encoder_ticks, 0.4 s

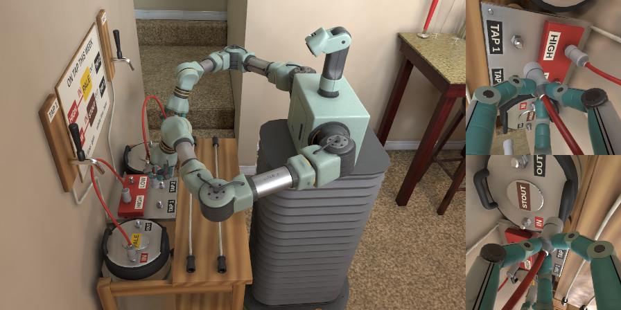R joints 81 55 -79 107 -124 84 54, 550 -243 145, 32 26 -91, -87 47 -17, 14, tips 0 -11 145, 18 9 145, -10 8 146. L joints 80 22 -75 96 -148 102 78, 589 29 154, 37 -18 -91, 75 64 17, 13, tips 0 12 145, 17 -9 145, -11 -8 146. Torso joints 349. Base. Camera 440 1029 1045, -9 -77 -63, -100 8 4
2969,2676,1147,3263,643,2999,2659,14,0,-11,145,18,9,145,-10,8,146,2958,2293,1192,3141,369,3210,2939,13,0,12,145,17,-9,145,-11,-8,146,349,0,0,2048

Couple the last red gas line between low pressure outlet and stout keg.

2974,2534,1139,3091,632,2985,2633,1,0,5,136,-3,-2,133,9,-6,132,2981,2103,1180,2803,404,3103,2863,0,0,-9,132,-10,5,127,14,8,126,349,0,0,2048
